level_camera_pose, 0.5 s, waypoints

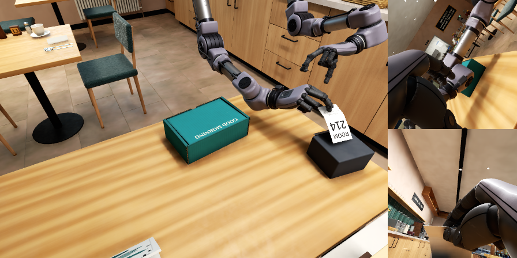R 378 428 569, 81 30 -51, 11 -92 -38, 0, tips 15 43 124, 21 54 125, 5 58 124, -12 41 59, -27 39 53. L 420 421 763, -45 81 -38, 88 48 -2, 90, tips 15 6 124, 25 -99 126, 5 -99 125, -11 -41 66, -27 -38 60. Base. Camera 567, -3 66 75, 100 4 0
R594607392581530449511408462000t500500500i500500500m500500500r500500500l500500500 L605605441455581462588548498090t500500500i500500500m500500500r500500500l500500500 B500500500

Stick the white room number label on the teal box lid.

R594601394581526448509406467000t502503499i500496499m500499499l500501499 L605605441455581462588548498089t499499500i499500500
